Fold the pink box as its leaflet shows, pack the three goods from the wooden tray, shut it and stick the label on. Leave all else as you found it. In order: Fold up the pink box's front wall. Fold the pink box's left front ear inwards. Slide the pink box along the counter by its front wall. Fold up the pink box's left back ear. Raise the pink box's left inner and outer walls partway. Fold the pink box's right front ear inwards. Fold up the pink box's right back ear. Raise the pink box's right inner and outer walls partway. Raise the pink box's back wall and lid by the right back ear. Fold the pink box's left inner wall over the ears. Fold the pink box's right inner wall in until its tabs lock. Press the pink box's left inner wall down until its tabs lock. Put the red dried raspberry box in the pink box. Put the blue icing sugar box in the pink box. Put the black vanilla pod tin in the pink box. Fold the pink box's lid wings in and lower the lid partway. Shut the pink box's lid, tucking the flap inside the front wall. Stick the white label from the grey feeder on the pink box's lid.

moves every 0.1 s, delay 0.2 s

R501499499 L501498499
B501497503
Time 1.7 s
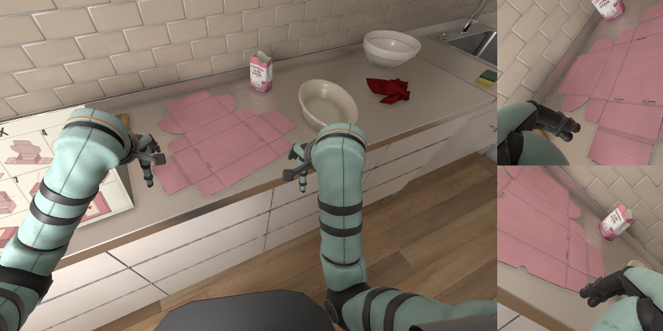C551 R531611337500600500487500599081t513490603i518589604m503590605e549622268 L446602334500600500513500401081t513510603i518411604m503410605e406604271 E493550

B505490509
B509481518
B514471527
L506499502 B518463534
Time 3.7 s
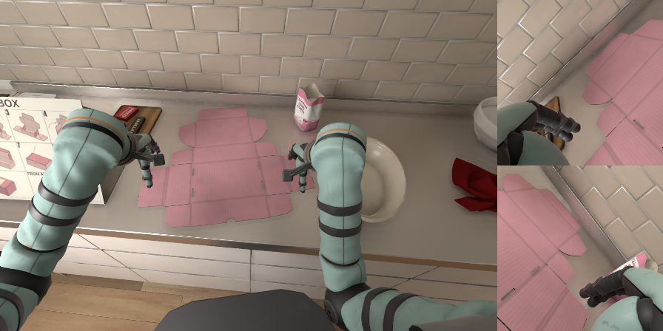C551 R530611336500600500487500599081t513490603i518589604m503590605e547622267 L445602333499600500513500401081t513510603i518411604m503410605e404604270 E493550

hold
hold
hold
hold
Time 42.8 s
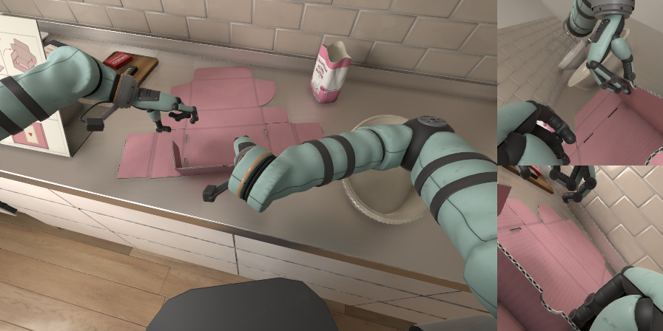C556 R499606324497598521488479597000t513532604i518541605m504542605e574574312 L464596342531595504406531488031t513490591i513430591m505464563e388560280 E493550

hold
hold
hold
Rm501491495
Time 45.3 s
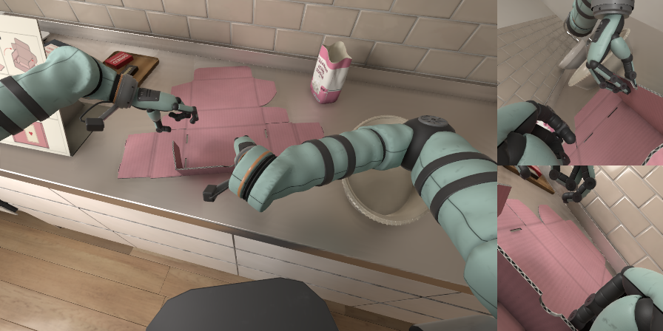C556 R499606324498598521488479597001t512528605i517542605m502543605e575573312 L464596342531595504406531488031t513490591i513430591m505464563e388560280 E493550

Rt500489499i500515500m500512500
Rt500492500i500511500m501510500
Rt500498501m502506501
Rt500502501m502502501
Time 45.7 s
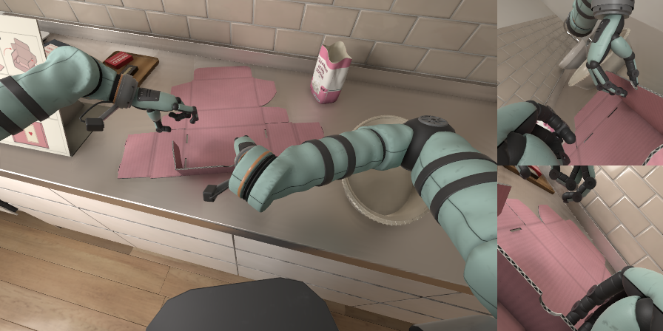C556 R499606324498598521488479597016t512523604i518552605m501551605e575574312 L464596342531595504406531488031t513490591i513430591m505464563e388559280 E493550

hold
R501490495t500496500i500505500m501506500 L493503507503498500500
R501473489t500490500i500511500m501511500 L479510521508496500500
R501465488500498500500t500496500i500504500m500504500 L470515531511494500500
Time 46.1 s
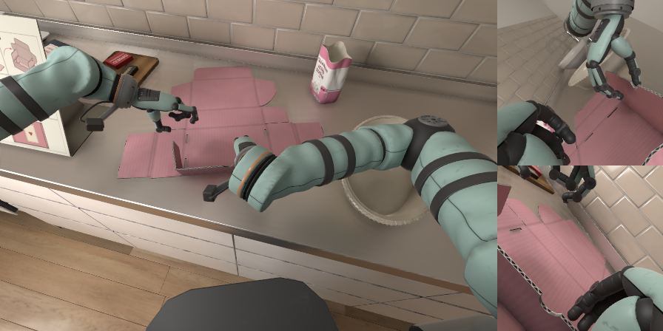C556 R499606324497598521488479597023t512521605i518557605m503557605e575573312 L464596342531595504406531488031t513490591i513430591m505464563e388559280 E493550

R501468492500495499500t500494500i500506500m500506500 L467517534512493501500
R502479500498489498500t500491500i500509500m500509500 L467517534512493501500
R502493511497481497500t500485500i500515500m500515500 L468517534512493501500
R502501519497475497500t500482500i500517500m500517500 L477513526510494501500
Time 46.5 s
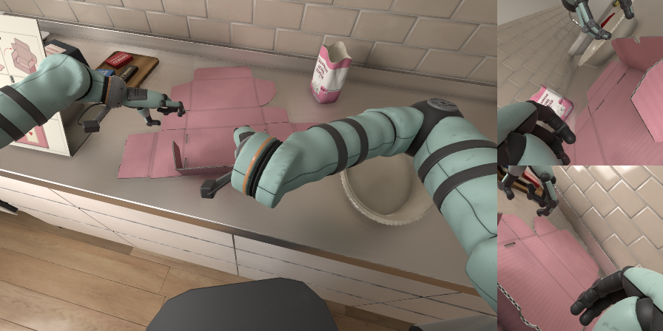C556 R499594321497598521484479596037t512515605i518564605m503564605e574566315 L452603355530593520407533485031t513490591i513430591m505464563e389565279 E493550

R503503522497474498500t500482498i500517498m500518499 L490505511
R502503522498474498500i500511499
R501503521498473498500m500507500
R501503521498473497500m500502500 L501499499501500500500
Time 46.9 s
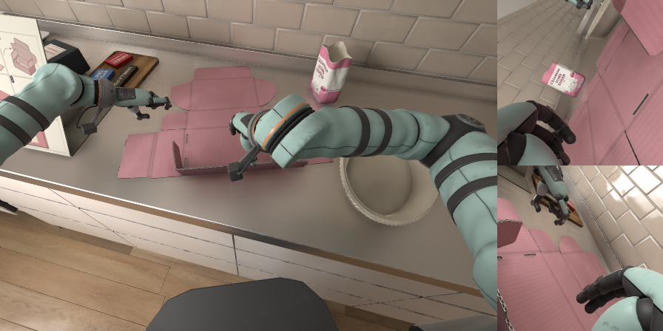C556 R499593328496599514452486586075t512496605i518583605m503583606e585571310 L442608366527590533408534483031t513490591i513430591m505464563e391571279 E493550

R501504522497474497500 L501499499
R501504522497474498500
R501504521497474498500
R500504520498476498500
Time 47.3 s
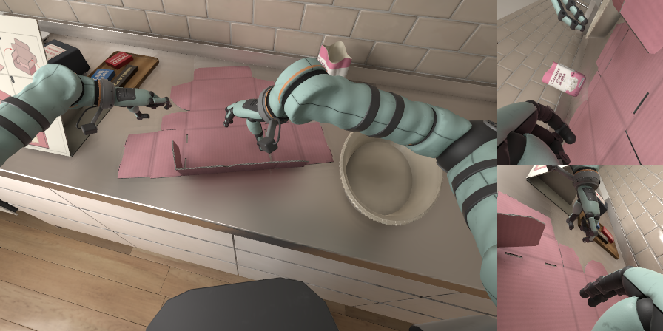C556 R499595338496600508421492560081t512490603i518589604m503590605e591570308 L442608366527590534408534483031t513490591i513430591m505464563e391571279 E493550

R500505518499479498500
R500511518499480498500
R500518519498480497500
R500529519499485498500
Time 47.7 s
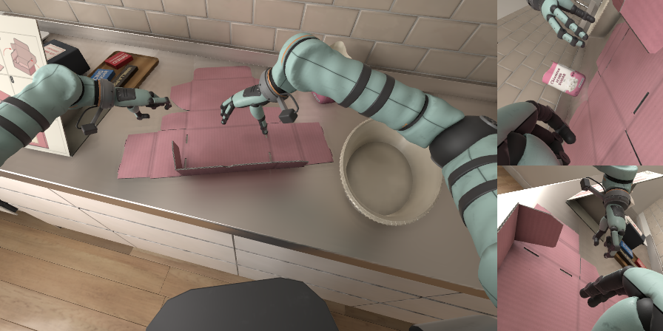C556 R499598347497600503404497528081t512490603i518589604m503590605e588570309 L442608366527590534408534483031t513490591i513430591m505464563e391571279 E493550

R499542517500492499500
R500542511
R501530504
R501517500
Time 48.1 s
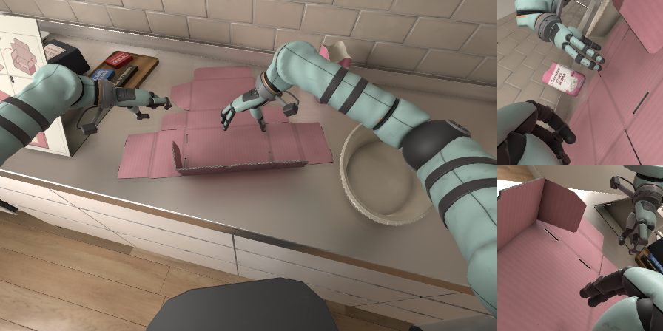C556 R499611355499600499400500506081t512490603i518589604m503590605e579575310 L442608366527590534408534483031t513490591i513430591m505464563e391571279 E493550

hold
R501509499t501500500
hold
Rm500500502
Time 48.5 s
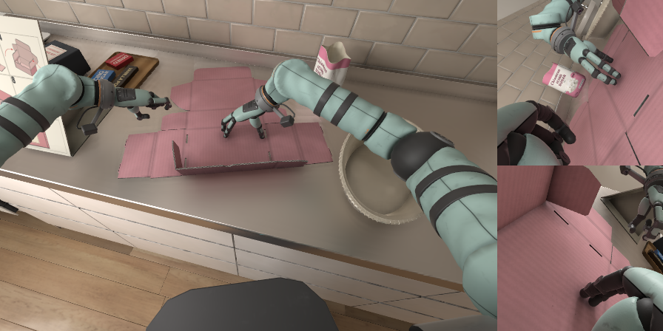C556 R499618358498600501400498506081t511490603i518589604m503590604e576579310 L441608366527590535408534483031t513490591i513430591m505464563e391571280 E493550

hold
Rt502501501m499500503
L499498502
hold
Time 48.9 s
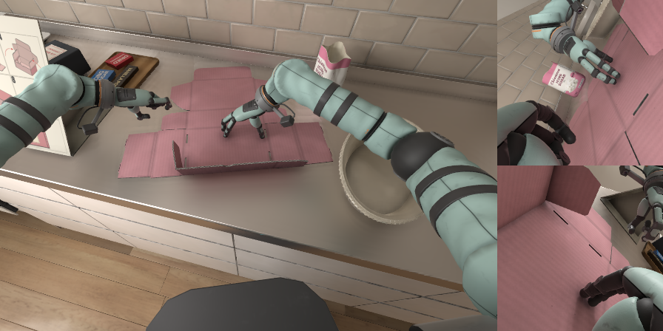C556 R499618358497600501400497506081t512489603i518589604m504590604e577579310 L442608366527590534408534483031t513490591i513430591m505464563e391571280 E493550

hold
hold
L500518506e509506506
L499535511
L501527508500500498500
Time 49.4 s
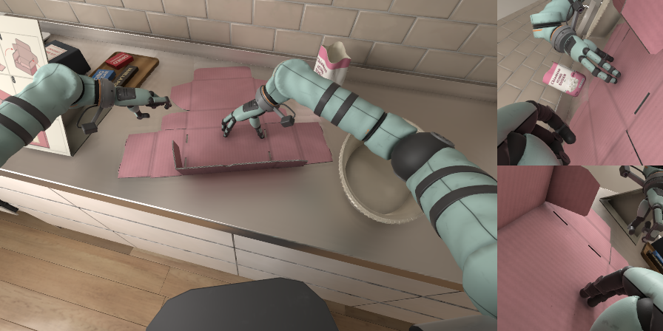C556 R499618358497600501400497506081t512490603i518589604m504589605e577579310 L441608367527590534408534483031t513490591i513430591m505464563e391571280 E493550

L504513502501500497500
Rt502500500 L506504500501500498500
L507502501
L509502502t501501500
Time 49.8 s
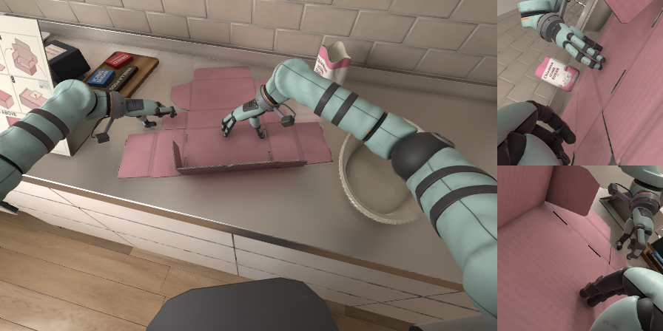C556 R498618358497600501400497506081t513490603i518589604m504590605e577579310 L442619370530589535409537483031t513490591i513430591m505464563e397577283 E493550

L509502502
Rm499501501 L505500501500501499500
L502499500501501497500t502501500
Rt503500500 L501498500501501495500
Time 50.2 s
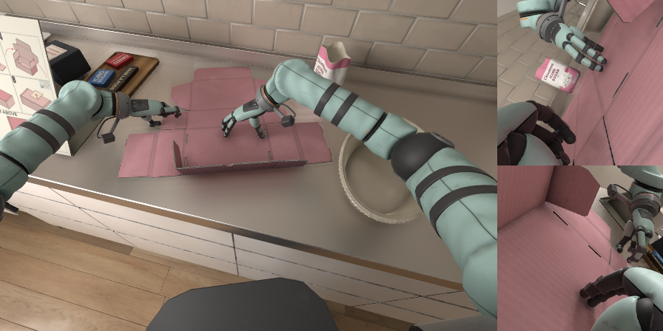C556 R499618358497600501400497506081t512490603i518589604m504590605e577580310 L445619371530589535409537484031t512490591i513430591m505464563e399577284 E493550

Rt504500500 L501496500502502494500
L501494500502502493500
Rt504500500 L502493499502501494500t502500500e504509498
L503492499501501496500t502499500e504507499
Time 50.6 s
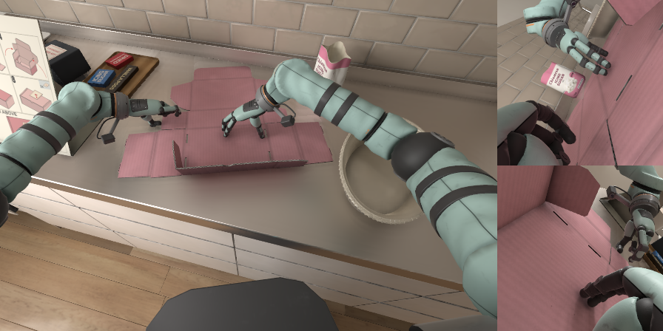C556 R499618358497600501400497506081t513489603i518589604m504589605e577579310 L445618370535586536410542486032t512492591i513430591m505464563e399579283 E493550

L505489500e502502500
Rt503501500m498501501 L508487501499500501500t502498499e501499501
L511485501499499502500t502497499
Rm498502501 L515483502499498504500
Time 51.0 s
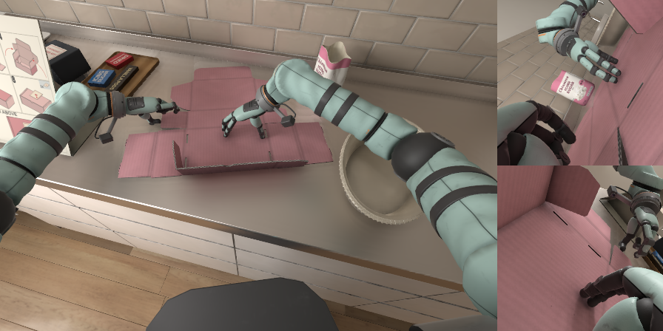C556 R499618358497600501400497506081t514489603i518589604m504589605e577580310 L446614370541583537413548489033t513493591i513430591m505464563e400581283 E493550

Rt501502501 L519483502498498506500t502496499
Rm498503502 L524486503497498507500
Rt501503501 L526489504497498507500t503496499
Rm499504501 L528494504
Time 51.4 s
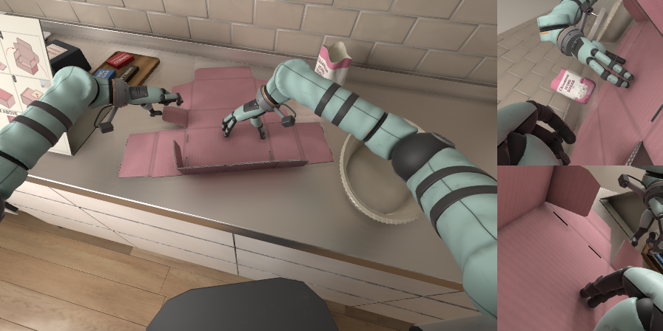C556 R499618358497600501400497506081t515489603i518589604m503588605e578580310 L450607371534587536410541486033t512492591i513430591m505464563e399576284 E493550

Rt501503500 L529498504499500501500
Rt501503500m500503501 L528502504t505500500
L526505504500500499500t505503501
L524509503t505505501
